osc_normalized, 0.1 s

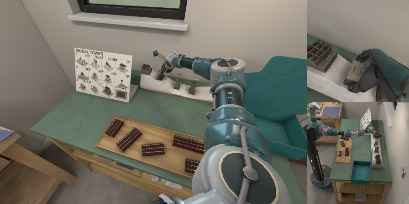R 636 -609 112, 32 16 -93, 51 -86 2, 72, tips 15 3 124, 24 90 126, 6 90 125, -10 41 66, -21 39 59. Base. Head -42 46. Camera 113 -60 608, 52 -46 -72, -67 -74 0

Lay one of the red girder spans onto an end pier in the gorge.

[-0.001, 0.001, 0.037, 0.000, 0.000, 0.000, -0.53, 0.000, 0.000, 0.000, 0.000, 0.008, 0.005, 0.000, 0.008, -0.002, 0.000, 0.000, 0.000, 0.000, 0.000, 0.000, 0.000, 0.000, 0.000, 0.000, 0.000]
